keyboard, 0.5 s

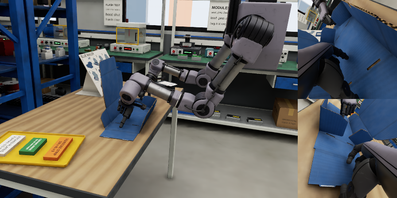R -10 488 1495, -7 99 -9, -59 -12 -80, 31, tips 14 13 110, 24 76 110, 5 44 75, -11 40 66, -27 38 59. L -104 483 1146, -32 94 9, -14 5 -99, 72, tips 15 14 122, 26 -103 125, 5 -43 75, -11 -40 66, -27 -37 59. Base. Camera 498, 1 30 95, 100 -4 0

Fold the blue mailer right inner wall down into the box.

R> r7 s1 k1 j1 x15 thumb 2 3 -1 L> x15 thumb 1 -1 0
